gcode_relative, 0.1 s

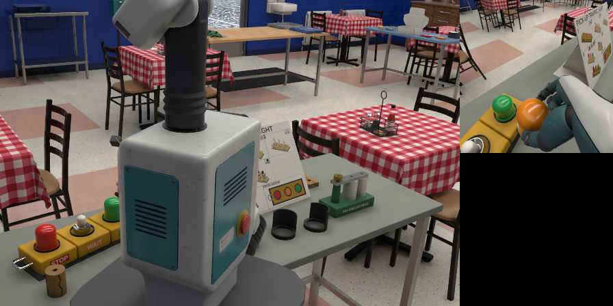R 427 -455 193, 57 -4 -82, -7 -100 0, 33, tips 15 14 124, 15 80 125, 6 45 63, -10 43 56, -22 42 51. Base. Camera -390 641 854, 39 -84 -37, -90 -43 4

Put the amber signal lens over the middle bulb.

G91 G1 X0.6 Y1.5 Z0.4 A-0.1 B0.0 C0.0 S17.7
